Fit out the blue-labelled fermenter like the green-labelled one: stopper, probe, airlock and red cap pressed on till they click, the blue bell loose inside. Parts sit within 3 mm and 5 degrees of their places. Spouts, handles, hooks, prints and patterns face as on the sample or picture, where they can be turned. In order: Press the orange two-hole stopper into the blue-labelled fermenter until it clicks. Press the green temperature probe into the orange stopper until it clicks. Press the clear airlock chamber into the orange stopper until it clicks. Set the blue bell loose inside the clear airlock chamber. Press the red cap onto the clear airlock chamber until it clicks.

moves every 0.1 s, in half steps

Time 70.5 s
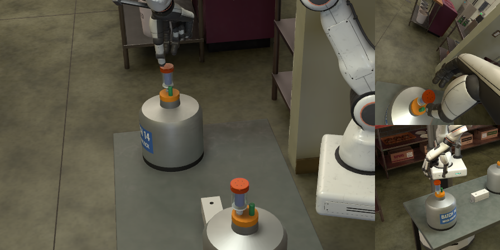C532 R475702667497600500527500596057t521527677i534605678m509606678r485558587l469557578e575636615

R533448486r500500503l501500504
R543460484i500501500r500500503l501500502
R540470486r500500503l501500502
R528480490r500500503
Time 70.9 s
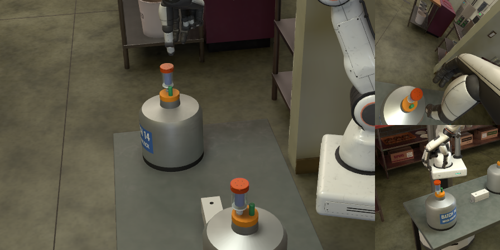C532 R483692664496600500527501596060t521526676i534607678m509607678r486558591l470556583e583632613

R515490494l500499502
Rr500499502
hold
Rl501500500
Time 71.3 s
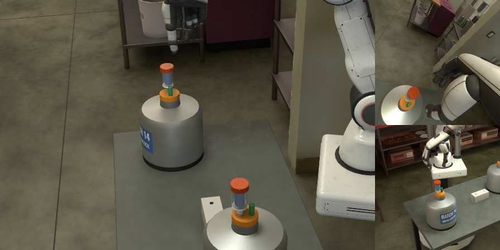C532 R485691663497600500527500596060t522526676i534607678m509607678r486557593l469555585e584632612

Rr500500501
hold
hold
hold
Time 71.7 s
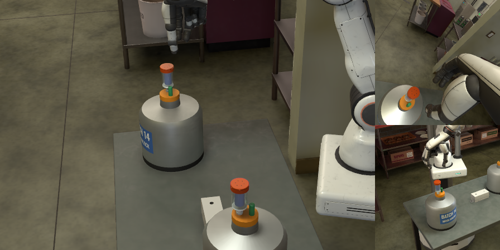C532 R485691663497600500527500596060t522526676i534607678m509607678r486557594l470555585e584632612

hold
hold
hold
hold
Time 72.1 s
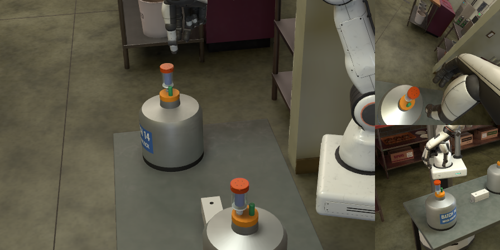C532 R485691663497600500527500596060t522526676i534607678m509607678r486557594l470555585e584632612

done
